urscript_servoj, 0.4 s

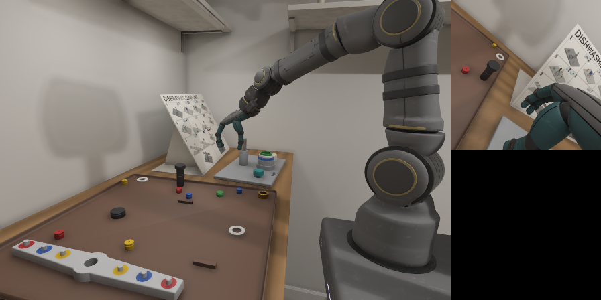R joints 34 1 1 114 20 32 -31, 443 -202 124, 0 0 -100, 96 -27 0, 52, tips 12 7 105, 20 71 105, 6 71 106. Torso joints 475. Base. Camera 260 514 283, 26 -94 -23, -96 -27 3
servoj([0.6007, 0.0096, 0.0159, 1.9819, 0.3476, 0.5532, -0.5490])
rq_move(90)
set_thumb([0.012, 0.007, 0.105])
set_index([0.020, 0.071, 0.105])
set_middle([0.006, 0.071, 0.106])
set_torso([0.475])
set_base([0.000, 0.000, 0.0000])

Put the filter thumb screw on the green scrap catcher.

servoj([0.4191, 0.2287, 0.0880, 1.7312, 0.1145, 0.5463, -0.2129])
rq_move(89)
set_thumb([0.012, 0.006, 0.105])
set_base([0.000, 0.000, 0.0002])
